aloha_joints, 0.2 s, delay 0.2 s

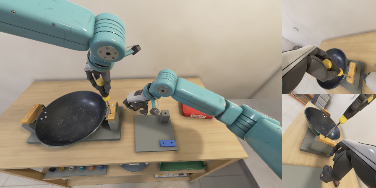R joints 62 24 -63 106 56 -71 8, 458 2 142, 0 0 -100, 48 88 0, 23, tips 16 21 106, 17 73 108, 6 44 74. L joints 134 16 -117 109 94 -92 135, 460 120 294, 0 0 -100, -62 -78 0, 23, tips 16 -25 125, 25 -64 126, 6 -62 125. Torso joints 319. Base. Head -3 46. Camera 144 -5 577, 70 -4 -72, -5 -100 0
[2.335, 0.273, -2.049, 1.908, 1.636, -1.606, 2.359, 0.24, 0.016, -0.025, 0.125, 0.025, -0.064, 0.126, 0.006, -0.062, 0.125, 1.084, 0.420, -1.101, 1.844, 0.984, -1.238, 0.148, 0.24, 0.016, 0.021, 0.106, 0.017, 0.073, 0.108, 0.006, 0.044, 0.074, 0.319, 0.000, 0.000, 0.000, -0.051, 0.798]

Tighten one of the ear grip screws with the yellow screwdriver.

[2.334, 0.626, -2.038, 2.178, 1.296, -1.153, 1.546, 0.08, 0.018, -0.044, 0.120, 0.023, -0.053, 0.122, 0.006, -0.056, 0.123, 1.086, 0.419, -1.101, 1.842, 0.985, -1.240, 0.148, 0.24, 0.016, 0.021, 0.106, 0.017, 0.074, 0.108, 0.006, 0.044, 0.074, 0.319, 0.000, 0.000, 0.000, -0.052, 0.798]
